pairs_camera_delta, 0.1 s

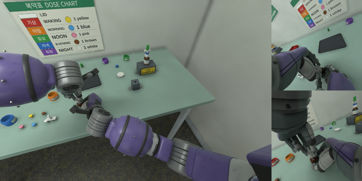R -253 64 534, -80 24 56, 24 -72 65, 16, tips 15 26 124, 15 68 125, 7 45 63, -11 43 56. L -261 37 510, 0 68 73, 79 45 -42, 17, tips 15 -30 124, 24 -61 125, 6 -62 125, -10 -40 60. Base. Head -16 47. Camera 1320, 0 -68 -73

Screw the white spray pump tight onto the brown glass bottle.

R: position x=+0 y=+0 z=-1 grip=-15 thumb thumb_x=+1 thumb_y=+15 thumb_z=-4 index index_x=+3 index_y=-17 index_z=-5 middle middle_x=+0 middle_y=+0 middle_z=+0 ring ring_x=+0 ring_y=+0 ring_z=+0 | L: position x=+1 y=+1 z=+1 rotation rx=+0.0 ry=+18.9 rz=+20.5 grip=-15 thumb thumb_x=+2 thumb_y=-22 thumb_z=-7 index index_x=-2 index_y=+12 index_z=-4 middle middle_x=+0 middle_y=+10 middle_z=-4 ring ring_x=+0 ring_y=-1 ring_z=-2 | base forward=+0 left=+0 turn_left=+0.0 | head pan=+0.1 tilt=+0.0
